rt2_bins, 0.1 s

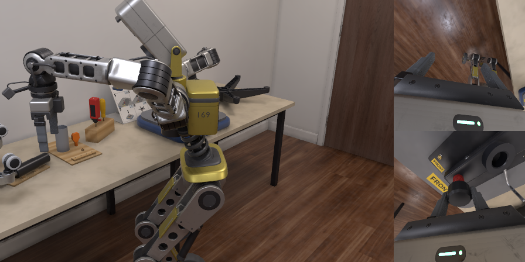R -118 -714 829, -20 -7 -98, 35 -94 0, 51. L 388 383 1086, 0 0 -100, 0 -100 0, 110. Base. Camera 107 1427 1528, -10 -92 -38, -99 10 2

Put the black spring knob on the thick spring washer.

0 128 128 128 128 128 128 107 128 128 128 128 128 128 0 128 128 128
